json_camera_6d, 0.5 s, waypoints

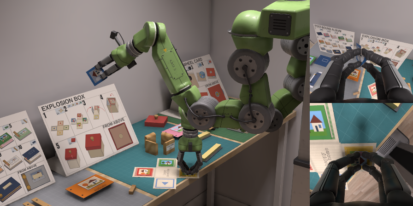R 139 267 1775, 1 95 32, 100 1 -7, 2, tips 18 -9 145, 18 9 145, -18 9 145, -18 -8 145. L -188 -114 1591, -73 44 52, 43 -29 85, 0, tips 18 5 146, 18 -7 146, -18 -7 146, -18 5 146. Base. Camera 833, -1 -95 -32
{"right": {"position": [0.139, 0.267, 1.775], "rotation": [0.069, -0.317, 0.946, 0.998, 0.013, -0.068], "gripper": 0.002, "thumb": [0.018, -0.009, 0.145], "index": [0.018, 0.009, 0.145], "middle": [-0.018, 0.009, 0.145], "ring": [-0.018, -0.008, 0.145]}, "left": {"position": [-0.188, -0.114, 1.591], "rotation": [-0.529, -0.848, -0.025, 0.429, -0.293, 0.855], "gripper": 0.000, "thumb": [0.018, 0.005, 0.146], "index": [0.018, -0.007, 0.146], "middle": [-0.018, -0.007, 0.146], "ring": [-0.018, 0.005, 0.146]}, "base": [0.000, 0.000, 0.000]}

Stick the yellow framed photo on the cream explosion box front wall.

{"right": {"position": [0.125, 0.261, 1.785], "rotation": [0.069, -0.317, 0.946, 0.998, 0.010, -0.070], "gripper": 0.016, "thumb": [0.018, -0.015, 0.147], "index": [0.018, 0.016, 0.147], "middle": [-0.018, 0.015, 0.147], "ring": [-0.018, -0.014, 0.147]}, "left": {"position": [-0.188, -0.113, 1.591], "rotation": [-0.529, -0.848, -0.024, 0.429, -0.292, 0.855], "gripper": 0.000, "thumb": [0.018, -0.007, 0.140], "index": [0.019, 0.012, 0.136], "middle": [-0.018, 0.009, 0.138], "ring": [-0.017, -0.013, 0.137]}, "base": [0.000, 0.000, 0.000]}
